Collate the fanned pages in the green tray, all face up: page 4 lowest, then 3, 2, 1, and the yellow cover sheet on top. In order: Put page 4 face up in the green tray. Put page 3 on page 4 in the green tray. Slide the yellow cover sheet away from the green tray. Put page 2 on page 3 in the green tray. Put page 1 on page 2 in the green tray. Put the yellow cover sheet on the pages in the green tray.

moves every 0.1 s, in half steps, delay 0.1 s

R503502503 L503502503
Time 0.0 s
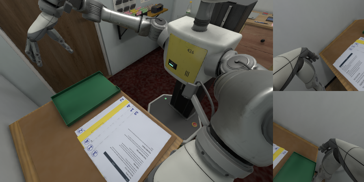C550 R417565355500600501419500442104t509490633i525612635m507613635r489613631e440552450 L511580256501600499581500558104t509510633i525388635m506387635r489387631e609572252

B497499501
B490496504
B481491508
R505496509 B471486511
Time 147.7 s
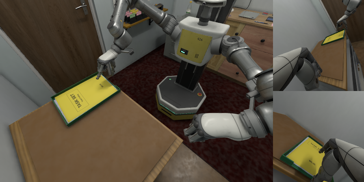C550 R450618386474594477431465437063t510495634i516602637m507547580r489544571e487548494 L542601289476597502597524492000t523452587i519449634m506453580r489457572e632599338

R524460525
R530450527
R528452528
R520466520
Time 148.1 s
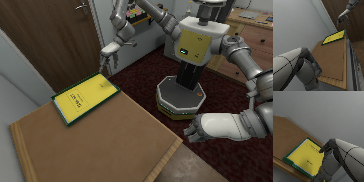C550 R455609391475594477430466437064t509495634i517602637m507547580r489544571e489544501 L541601289476597502597524492000t523452587i519449634m506453580r489457572e632599338

R513480512
R507492506
hold
hold
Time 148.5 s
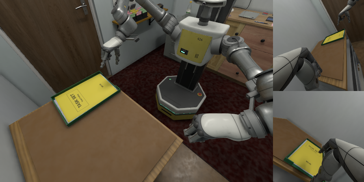C550 R457605393475594477430466437064t509495634i517602637m507547580r489544571e490542505 L541601289476597502597524492000t523452587i519449634m506453580r489457572e632599338

hold
hold
hold
R499500503
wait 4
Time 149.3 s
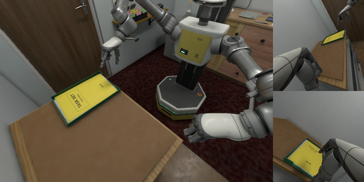C550 R457605393475594477430466437064t509495634i517602637m507547580r489544571e490542505 L541601289476597502597524492000t523452587i519449634m506453580r489457572e632599338

hold
hold
hold
hold
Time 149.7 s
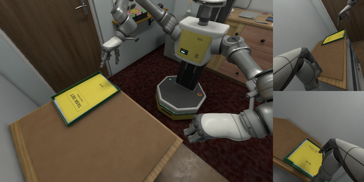C550 R457605393475594477430466437064t509495634i517602637m507547580r489544571e490542505 L541601289476597502597524492000t523452587i519449634m506453580r489457572e632599338

hold
hold
hold
hold
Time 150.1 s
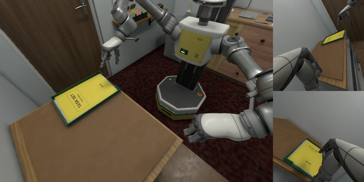C550 R457605393475594477430466437064t509495634i517602637m507547580r489544571e490542505 L541601289476597502597524492000t523452587i519449634m506453580r489457572e632599338

done
